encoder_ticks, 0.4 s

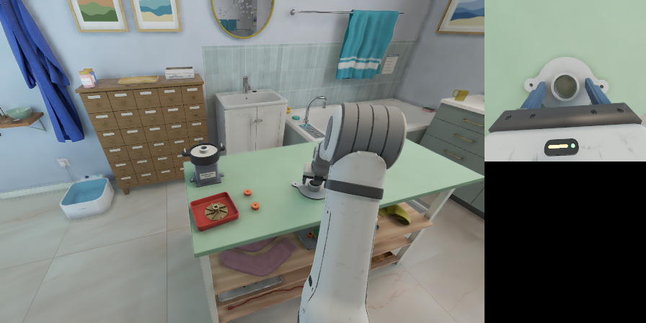R joints 29 29 102 0 23 0, 610 -310 859, 39 -22 -90, -49 -87 0, 75. Torso joints 368. Camera 10 131 1419, 81 -18 -55, -21 -98 0
2383,2376,3205,2047,2311,2048,75,368

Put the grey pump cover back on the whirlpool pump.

2383,2388,3204,2047,2299,2048,75,368
